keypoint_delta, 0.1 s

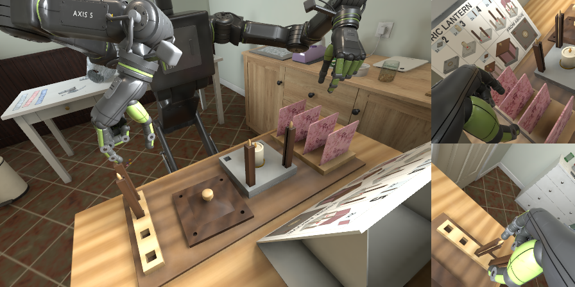R -191 230 319, 0 100 -1, -80 0 -60, 30, tips 15 16 124, 15 78 125, 6 43 74, -10 40 66, -21 39 59. L 280 242 562, -23 97 0, 4 1 100, 35, tips 15 -12 125, 15 -81 125, 6 -43 74, -10 -40 66, -21 -39 59. Base. Camera 1277, -7 59 81, 99 12 0

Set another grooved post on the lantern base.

R461509491497500493497500509t500500500m500500499r500500500l501500500 L499499500501501504501500495t500500500i500500500m500500499r500500500l500500499 B500500500
